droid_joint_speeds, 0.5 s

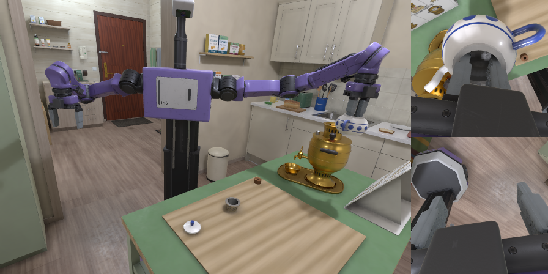R joints 141 114 56 132 -35 -148 83, 320 -430 284, 0 0 -100, 0 -100 0, 94. L joints 142 85 66 60 -34 -156 42, 364 704 414, 0 0 -100, 7 -100 0, 24. Torso joints 835. Base. Camera 1169 183 578, -94 -3 -34, -5 100 6

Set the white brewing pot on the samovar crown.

[0.00, 0.00, 0.00, 0.00, 0.00, 0.00, 0.00, 0.00, 0.00, 0.00, 0.00, 0.00, 0.00, 0.01, -0.01, 0.69, 0.000, 0.000, 0.000, 0.041]
